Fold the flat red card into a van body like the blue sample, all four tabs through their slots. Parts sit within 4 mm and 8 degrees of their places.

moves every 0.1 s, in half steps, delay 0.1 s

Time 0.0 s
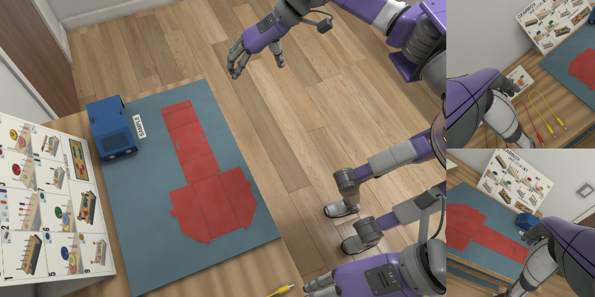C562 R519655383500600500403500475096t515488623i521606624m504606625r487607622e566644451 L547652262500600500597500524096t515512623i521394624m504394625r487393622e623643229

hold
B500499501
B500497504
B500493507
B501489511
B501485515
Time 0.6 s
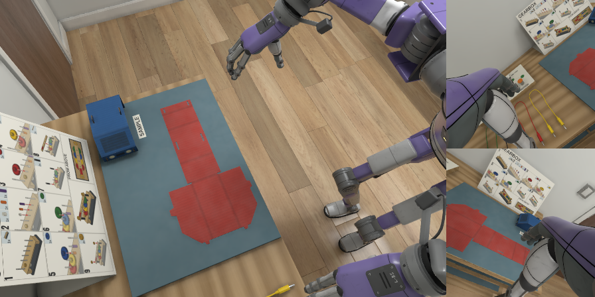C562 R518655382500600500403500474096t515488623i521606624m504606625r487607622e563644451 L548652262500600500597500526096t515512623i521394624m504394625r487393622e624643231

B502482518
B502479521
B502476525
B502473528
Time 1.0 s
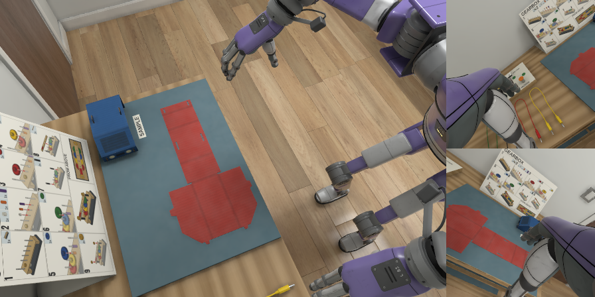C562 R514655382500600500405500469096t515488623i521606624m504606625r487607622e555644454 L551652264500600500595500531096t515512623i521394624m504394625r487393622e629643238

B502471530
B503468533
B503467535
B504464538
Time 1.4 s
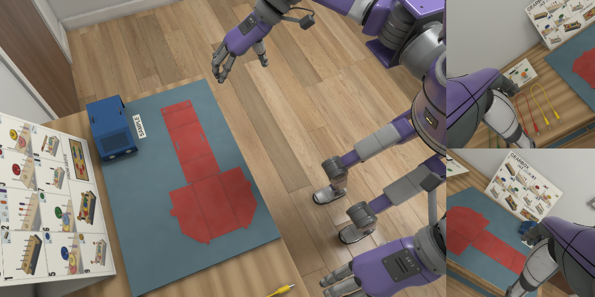C562 R508655381500600500408500460096t515488623i521606624m504606625r487607622e541644456 L555652267500600500592500539096t515512623i521394624m504394625r487393622e636643248

B504463538
B504462539
B503461540
B504459542
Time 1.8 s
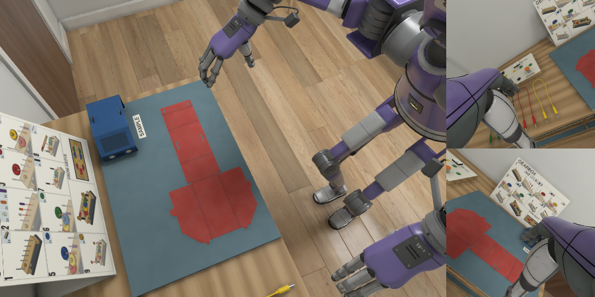C562 R500655379500600500413500450096t515488623i521606624m504606625r487607622e525644457 L560652271500600500587500550096t515512623i521394624m504394625r487393622e643643262

B504459542
B504459542
B504460541
B504461540
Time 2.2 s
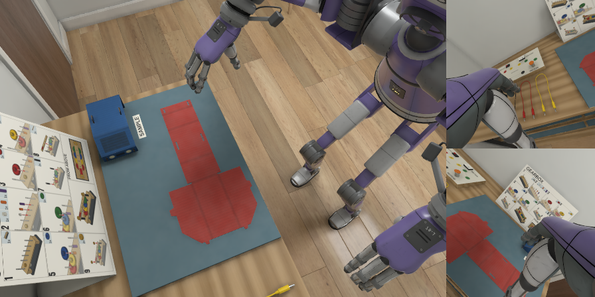C562 R492655376500600500420500440096t515488623i521606624m504606625r487607622e507644457 L565652276500600500580500560096t515512623i521394624m504394625r487393622e648643277

B504462540
B503464538
B503465537
B503467534
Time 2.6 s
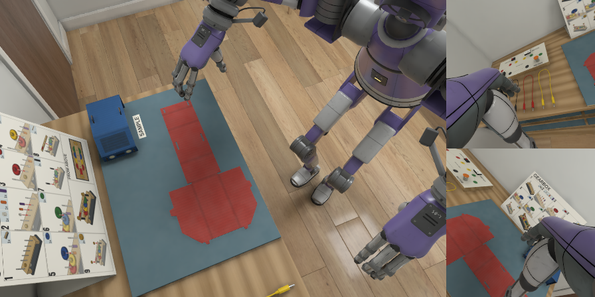C562 R485655373500600500428500431096t515488623i521606624m504606625r487607622e491644454 L569652281500600500573500569096t515512623i521394624m504394625r487393622e652643291

B503468532
B502472529
B502475526
B502477524
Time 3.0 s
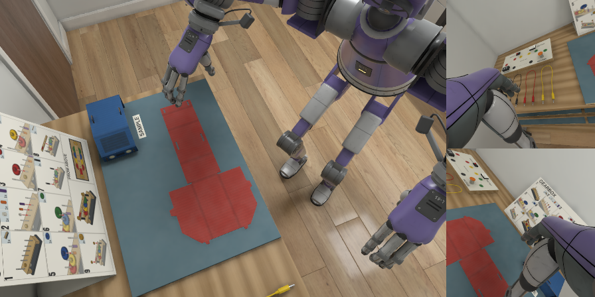C562 R480655369500600500434500425096t515488623i521606624m504606625r487607622e479644451 L572652286500600500566500575096t515512623i521394624m504394625r487393622e653643303

B502480521
B501483517
B501487514
B501491510
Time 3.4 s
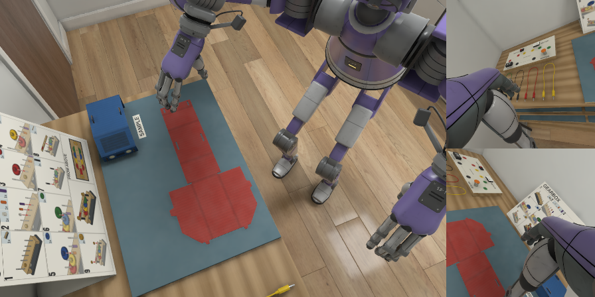C562 R477655367500600500439500421096t515488623i521606624m504606625r487607622e472644449 L573652289500600500562500579096t515512623i521394624m504394625r487393622e653643310

B500494506
hold
hold
hold
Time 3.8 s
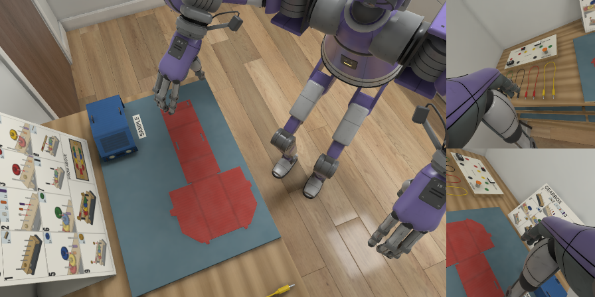C562 R476655366500600500440500420096t515488623i521606624m504606625r487607622e470644448 L574652290500600500561500580096t515512623i521394624m504394625r487393622e653643311

hold
hold
hold
hold
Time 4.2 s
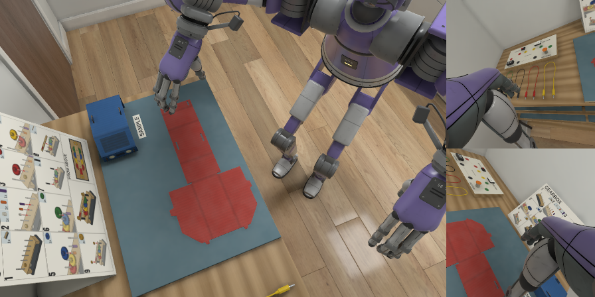C562 R476655366500600500440500420096t515488623i521606624m504606625r487607622e471644448 L574652289500600500561500580096t515512623i521394624m504394625r487393622e653643311

hold
Rm500499500
Ri498500500m500485500r500492501
Ri496500500m500453485r500462496
Ri495500500m501445465r502437471
Rm502458453r502446450
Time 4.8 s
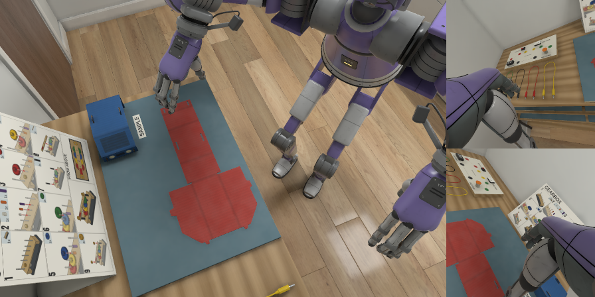C562 R476655366500600500440500420086t515488623i518605624m504573619r487581621e471644448 L574652289500600500561500580096t515512623i521394624m504394625r487393622e653643311

Ri498500500m502482464r503472454
Rr501495472
Rr500500490
Rr500501495
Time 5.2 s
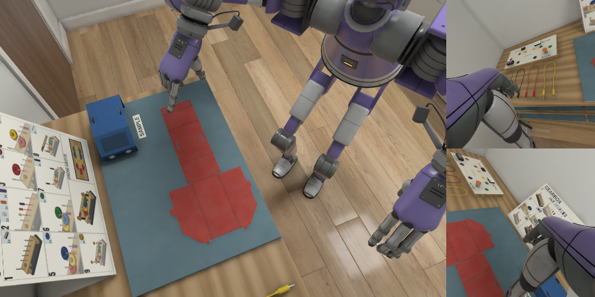C562 R476655366500600500440500420072t515488623i516605624m506544575r490539569e471644448 L574652289500600500561500580096t515512623i521394624m504394625r487393622e653643311

R503504497t500505501i500495501 L494504500
R508510493t500511501i500489501 L479510502501504502500
R516522485t500512501i500489501 L458522504502508504500
R523532478498498501500t500511500i499488496 L436532507502512506500
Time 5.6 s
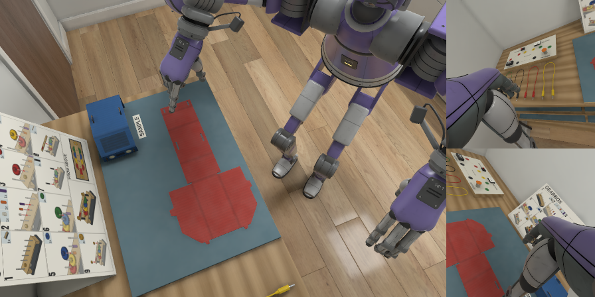C562 R478656365500600500440500420060t515496624i516597625m506543575r490540566e470644447 L571654290499600500562500578096t515512623i521394624m504394625r487393622e651644310

R531544470496498502500t500510494i500487487 L419542507501514508500
R539554463496498502500t500512487i500491491 L409546509502516510500
R544558459t500507491i500496493 L405548510503516512500
R543560457497498503500t500502494i500498495 L402548509503516512500
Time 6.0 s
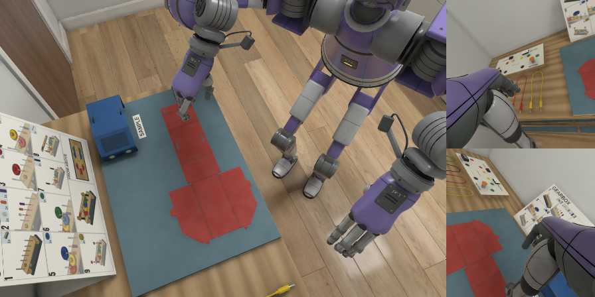C562 R485666358499600498441498419037t515511616i515582615m506543575r490540566e470648441 L554662292494600502570503571096t515512623i521394624m504394625r487393622e640649307

R544558459t500502498i500498498 L404548509502516510500e441524492
R544558459496498502500t500508497i501493499m500500498r500500498 L407548510502516510500e444522495
R544558459496498502500t500502499i500498500m500500499r500501500 L407546510502518510500
R544560459496498502500t500506499i501494498m500500497r500500498 L407548510503518512500
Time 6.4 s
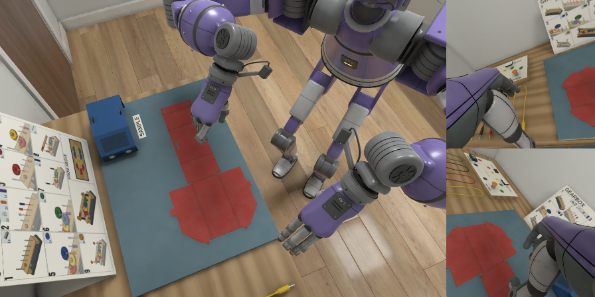C562 R494678349497600496442495419030t515516612i516577612m506543574r490540565e471654432 L533672294487599505578506563096t515512623i521394624m504394625r487393622e627654306

R542558459496498502500t500510499i501491496m500500497r500500497 L409546509503516512500
R543560461496498502500t501511498i502490496m500500497r500500497 L407548510502516510500
R539562463496498502500t500494498i499507500m500500503r500500502 L407548510502516510500
R534562467 L409548509500516511500
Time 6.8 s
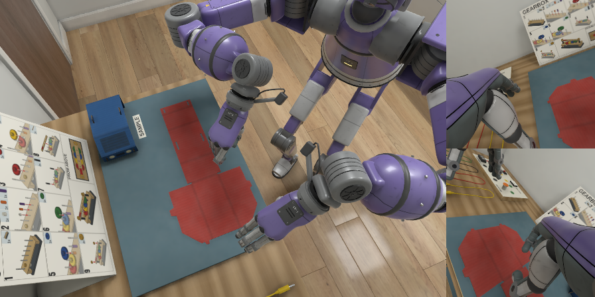C562 R503691341496600494443493418016t516525611i517568608m506544571r490541562e474661422 L513682296482598510584511553096t515512623i521394624m504394625r487393622e613661308

R530566473496498502500m500500503 L413552509501518513500
R525568477497498503500 L418558510503518512500e444528521
R518568482 L430564509503518512500
R513562488498500501500 L445568507502516510500
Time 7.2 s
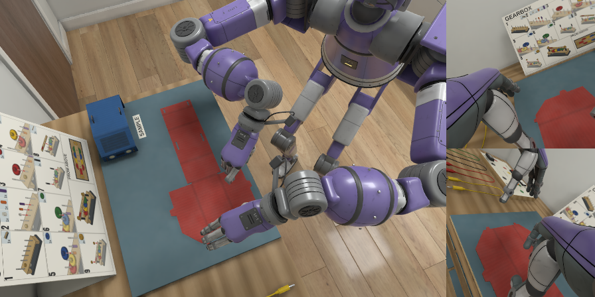C562 R508705335494600492444491418033t515514610i515580610m506543574r490540566e477669417 L495694299476596514589516542096t515512623i521394624m504394625r487393622e601667312

R509552494 L463566504501510508500
R505540496 L479560502500506506500
R501528497 L492546501
R502518499 L498532501
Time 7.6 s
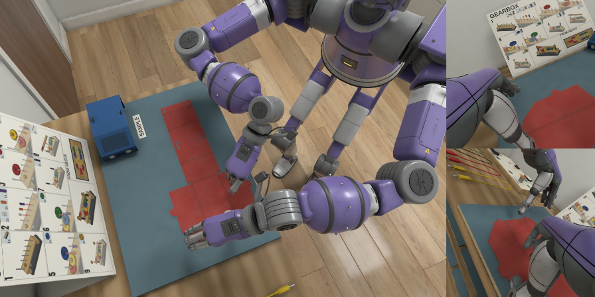C562 R510715333494599492444490418033t515514610i515580610m506543574r490540566e479674417 L488707300472594517591520535096t515512623i521394624m504394625r487393622e597674315

R500510500 L500518500
R500504500
hold
hold
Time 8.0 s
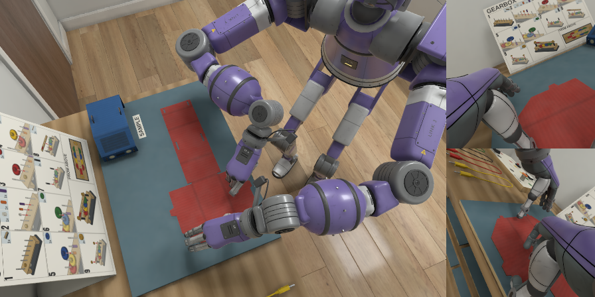C562 R510717333494599492444490418033t515514610i515580610m506543574r490540566e479674417 L488710300472594517591521535096t515512623i521394624m504394625r487393622e597675316

R500504504 L501508502
R499508507 L502516504
R500512504 L502520504
R501512502 L501518502
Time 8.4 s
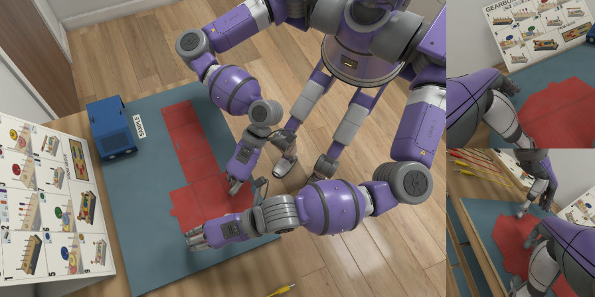C562 R510718334494599492444490418033t515514610i515580610m506543574r490540566e479675418 L488713300472594517591521535096t515512623i521394624m504394625r487393622e597676316

R500510500 L500520500
R500508500 L500520500
R498506501 L501524502
R497506499 L501530502
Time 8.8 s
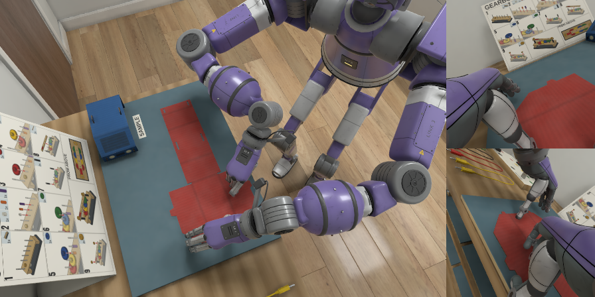C562 R510720334494599491444490418033t515514609i515580610m506543574r490540566e479676419 L488714300472594517591521535096t515513623i521394624m504394625r487393622e596677317

R497506499t500499500 L503532501
L503530501
Lt499499500
Lt499499500
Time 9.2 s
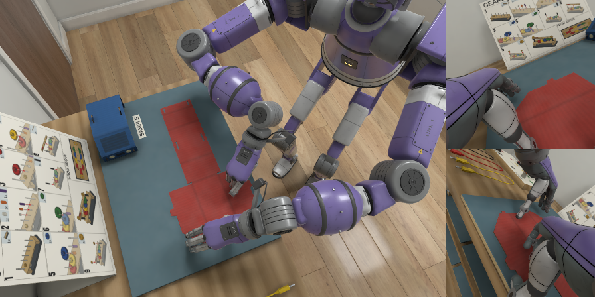C562 R510720334495599492444490418033t515514609i515580610m506543574r490540566e479676419 L488714300474595518592519535096t516513623i521394624m504394625r487393622e595676317

hold
R495502498t500499501 Lt499498501
R491502495
R486502493
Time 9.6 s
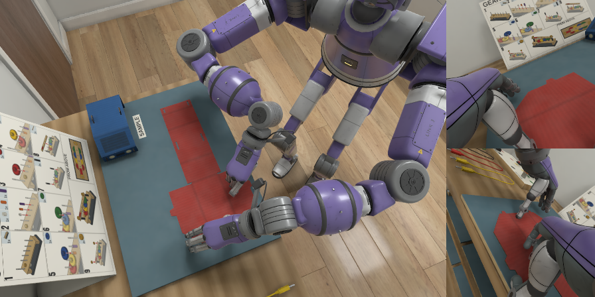C562 R510720334495600492444490418034t516513609i515580610m506543574r490540566e479675419 L488714300474595518592519535096t516512623i521394624m504394625r487393622e595676317

R484502493t499500501
R487500494 Lt498499500
R494496496
R497494497t498500501
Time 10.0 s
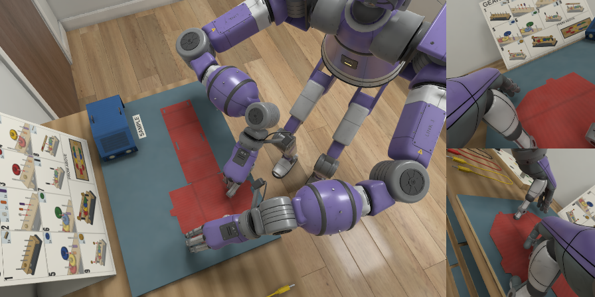C562 R508719334495600492444490418034t516512610i515580610m506543574r490540566e479675419 L488714300474595518592519535096t515512623i521394624m504394625r487393622e595676317

R497494499t498501500
hold
R500500500 Lt498498501
R507502501
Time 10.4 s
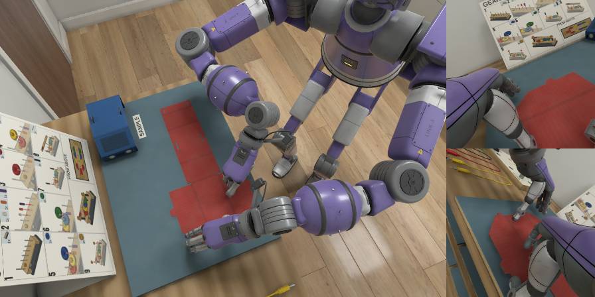C562 R508718334494599492444490418034t516512610i515580610m506543574r490540566e478675419 L488714300474595518592519535096t516513623i521394624m504394625r487393622e595677317

R512504504500498500500t498502499
R510508503t499501499 Lt498498500
R502510499t500500499
R491506495t501500500 Lt498497500
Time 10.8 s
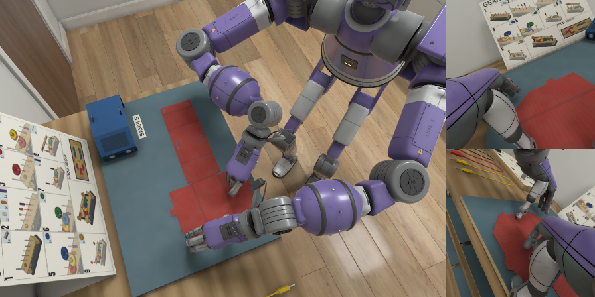C562 R510720334494599491445490417033t514514609i515580610m506543574r490540566e479675419 L488714300474595518592519535096t515513623i521394624m504394625r487393622e595676317

R484502493
R487498494t501500500
R495496498 Lt498497501
R497492497
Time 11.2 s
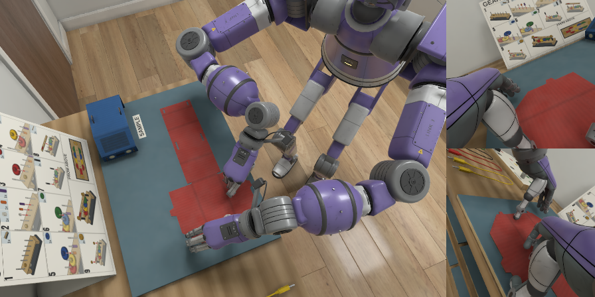C562 R508719334494599491445490417034t516513610i515580610m506543574r490540566e478675419 L488714300474595518592518535096t515513622i521394624m504394625r487393622e595676317

R497486497
R497482497t499501500
R495480498
R494478496
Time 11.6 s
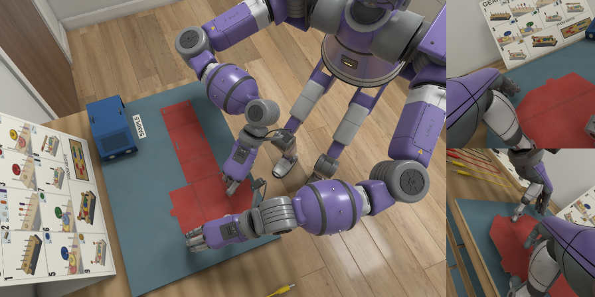C562 R507716334494599491445490417034t516513610i515580610m506543574r490540566e478673419 L488714300474595518592518535096t515513623i521394624m504394625r487393622e595676317

R491480495t498501499 Lt497496501
R494486496
hold
hold
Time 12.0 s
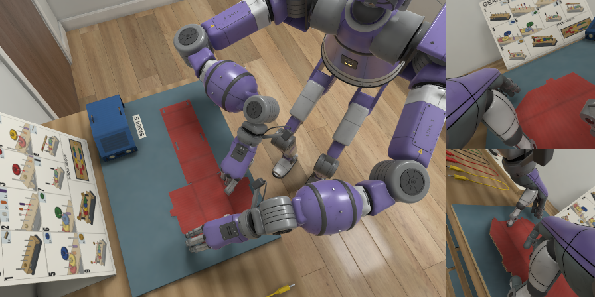C562 R507713333494599491445489417034t516513609i515580610m506543574r490540566e477672419 L488714300474595518592518535096t515513623i521394624m504394625r487393622e595676317

Rt498501499
R497500497 Lt497496501
R491488495
R484476492 Lt497495501
R477470490
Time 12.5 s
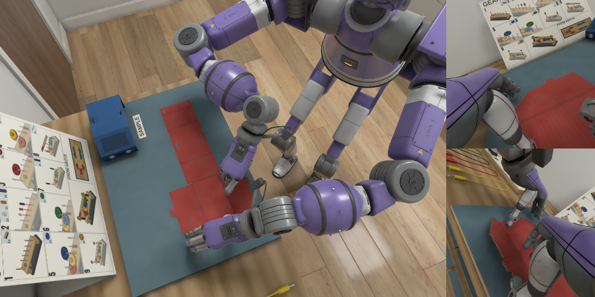C562 R506711333494599491445490417034t515513609i515580610m506543574r490540566e477670419 L488714300474595518592518535096t515513623i521394624m504394625r487393622e595676317

R472472490t499502500
R467476488
R467480488 Lt498494501
R469488487
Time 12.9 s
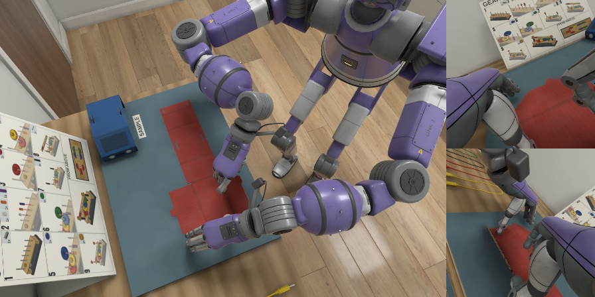C562 R500705331494599491445490417033t515513609i515580610m506543574r490540566e476667419 L488714300474595518592518535096t515512623i521394624m504394625r487393622e595676317

R473492487 Lt498495500
R481496490
R489500494
R503504501t500501499 Lt496495501
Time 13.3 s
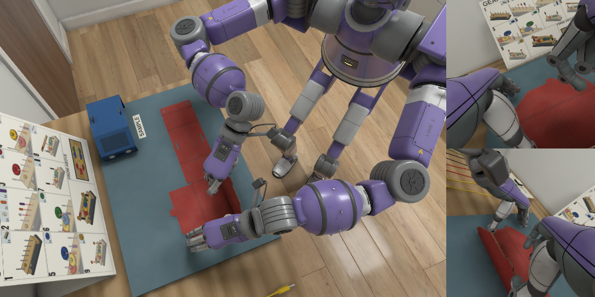C562 R496703329494599491445490417033t515514609i515580610m506543574r490540566e475666420 L489714300474595518592518535096t516512622i521394624m504394625r487393622e595676317

R517508506 Lt497495501
R527514508t501500499
R530516510t501500500 Lt497494501
R528520510
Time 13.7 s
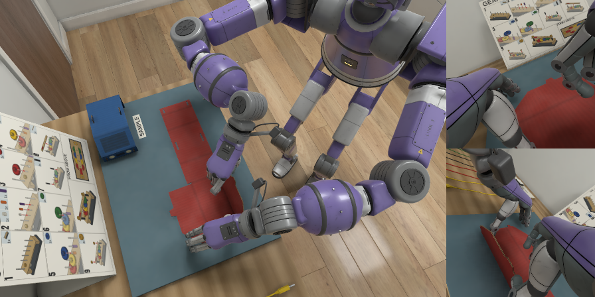C562 R500705330494599491445489417033t515514609i515580610m506543574r490540566e476667419 L489714300474595518592518535096t515512622i521394624m504394625r487393622e595676317

R523520508
R517522506t501500500
R512518504t500499500
R512510502t499499500 L500528500497500510500
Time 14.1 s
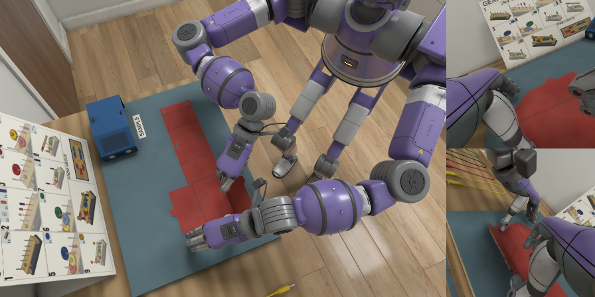C562 R505709332494599491445489417033t516514609i515580610m506543574r490540566e477670419 L489714300475595518592518535096t515512622i521394624m504394625r487393622e595676317

R509498501 L503526501494500513500
R500486500 L503524501492500516500
R488476496 L504522500493500520500e534526499
R467478492504500498500 L505522502492498523500
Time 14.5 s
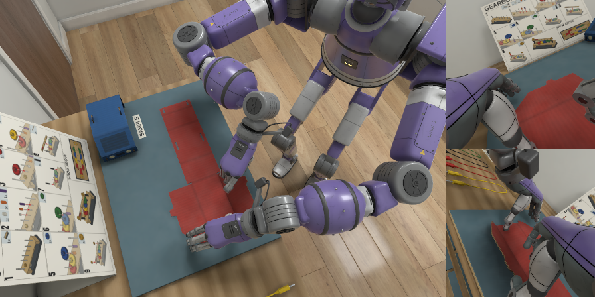C562 R506707333494599491445490417034t515513609i515580610m506543574r490540566e477669418 L489713301470594516591524534096t515512622i521394624m504394625r487393622e599678316

R446486489505500496500 L505522502492498523500
R436500491507500495500 L505522502492500523500
R432506493509500494500 L505522502492500523500
R428510493510500494500 L503524503493500520500
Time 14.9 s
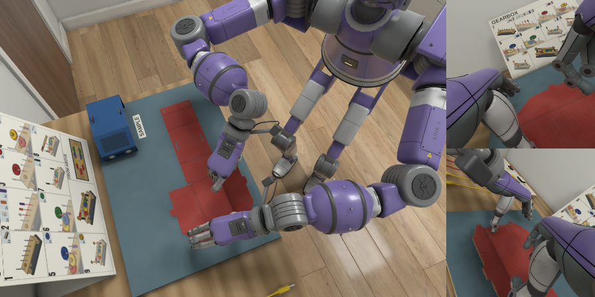C562 R496705332497600495444494417034t515513609i515580610m506543574r490540566e475665422 L490711301459590512587536534096t516511622i521394624m504394625r487393622e605681316

R425512491509500494500 L501526502495500515500
R423516490509500494500 L500528500496500510500
R417522486509500494500
R415530483509500494500
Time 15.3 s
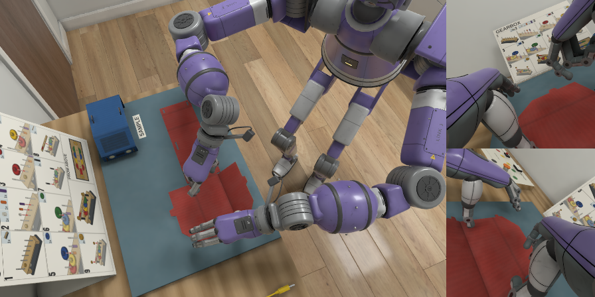C562 R480707331501600502444502417034t515513609i515580610m506543574r490540566e474664423 L491711301453588510585542533096t516510622i521394624m504394625r487393622e607682316

R414538481509500494500
R434542486
R454544488504500498500
R478538494 Lt497499500
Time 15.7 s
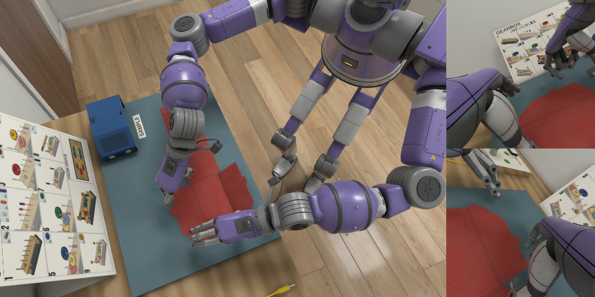C562 R465715328504600507445508417034t515513609i515580610m506543574r490540566e475666420 L491711301453588509585542533096t515507623i521394624m504394625r487393622e607683316

R491530495
R499520498
R499512498
hold
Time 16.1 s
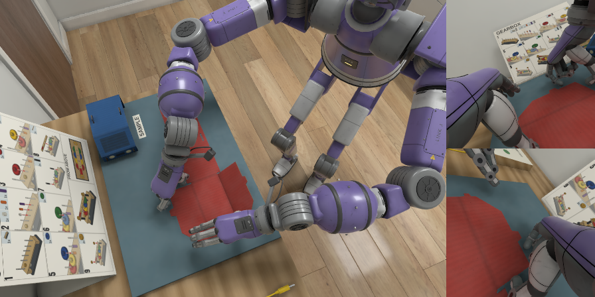C562 R464720327505600507445509417034t515513609i515580610m506543574r490540566e476667419 L491711301452587509584543532094t515503623i521394624m504394625r487393622e607683316

hold
Lt498504500
hold
Ri500501501
Lt498504499
Ri499501501
R500502500
R504502500
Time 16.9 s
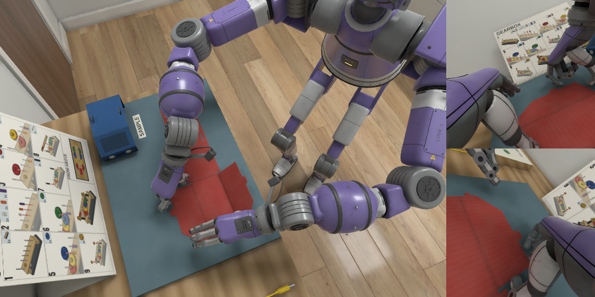C562 R464720327504600507445508417034t515513609i515580610m506543574r490540566e476667419 L491711301452587509584543532093t515503624i521394624m504394625r487393622e607683316

R508502503
R510502503
R504500500
R501496497
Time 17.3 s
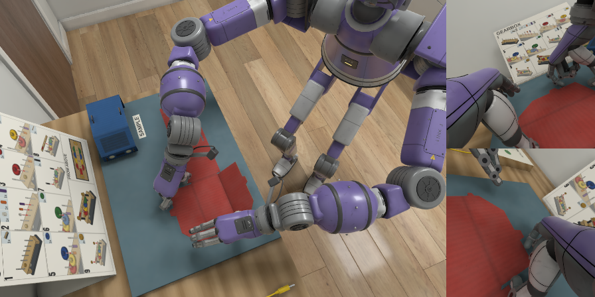C562 R465719328504600507444508417035t515513609i515582611m506543574r490540566e476667420 L491711301452587509584543532094t515503623i521394624m504394625r487393622e607683316

R501494497 Lt499504500
R501494497i500498499
R498500496i500497499
R494504496
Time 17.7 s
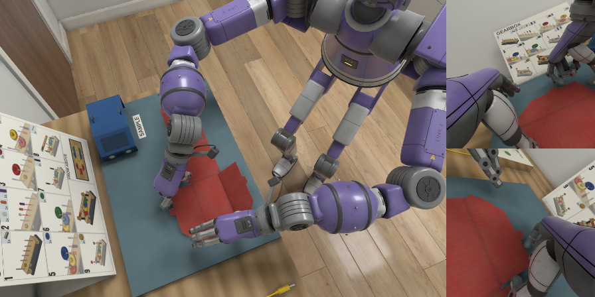C562 R466718328504600507445509417035t515513609i515583611m506543574r490540566e476667420 L491711301452587509584543532094t515503624i521394624m504394625r487393622e607683316

R487506494i500497499
R487506494i500497499
R490508496i500499500
R499508498i500501500
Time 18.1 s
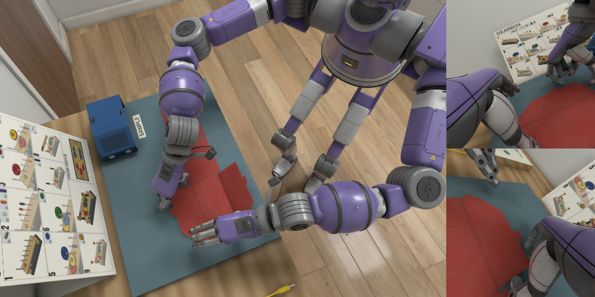C562 R464719327504600508445509417033t515513609i515579610m506543574r490540566e476667419 L491711301452587509584543532093t516502624i521394624m504394625r487393622e607683316

R507506501
R510502504
R505498502
R502494499
